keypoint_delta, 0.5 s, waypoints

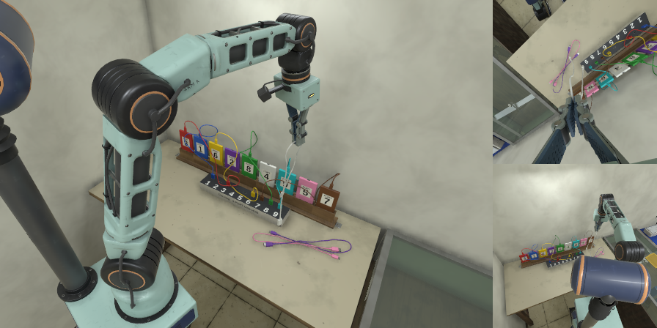R 154 423 652, 19 98 12, -57 1 82, 2. Base. Camera 865, 2 62 78, 100 -3 0

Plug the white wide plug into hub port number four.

R500491502496500502501500495 B500500500
